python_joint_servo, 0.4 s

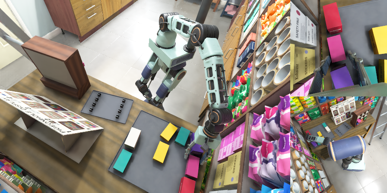R joints -76 65 -9 56 -6 41 37, 320 691 887, 29 24 -93, 64 -77 0, 67. Torso joints 397. Base. Camera 669 684 1656, -35 -46 -82, -85 52 7
arm.servo_j([-1.324, 1.131, -0.161, 0.985, -0.102, 0.707, 0.651])
arm.gripper.move(0.067)
torso.move(0.397)
base.move(0.000, 0.000, 0.000)

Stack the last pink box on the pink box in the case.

arm.servo_j([-1.324, 1.131, -0.161, 0.985, -0.102, 0.705, 0.651])
arm.gripper.move(0.050)
